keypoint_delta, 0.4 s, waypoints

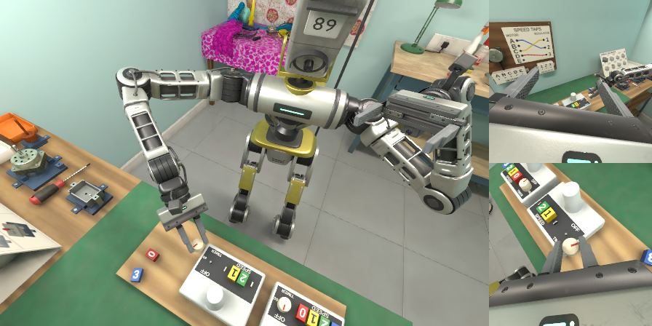R -78 574 219, 40 72 -57, -82 0 -57, 30. L 275 233 296, -82 7 -56, -53 25 81, 110. Base. Camera 678, 6 75 66, 100 -8 0

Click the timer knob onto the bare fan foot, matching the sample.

R510506455511500524570499549 L500500500
